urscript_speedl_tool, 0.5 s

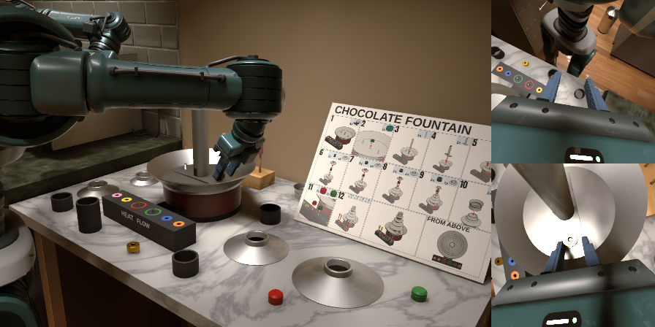R -49 379 1037, -39 84 37, 69 1 72, 33. L -382 199 1051, -29 71 -65, -91 0 41, 46. Base. Camera 487, 0 32 95, 100 -1 0

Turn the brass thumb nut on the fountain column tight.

speedl(in_tool([0.001, -0.025, 0.002, 0.00, 0.00, 0.00]), a=5) # right
rq_move(180) # right
speedl(in_tool([0.000, 0.000, 0.000, 0.00, 0.00, 0.00]), a=5) # left
rq_move(149) # left
set_base([0.000, 0.000, 0.000])
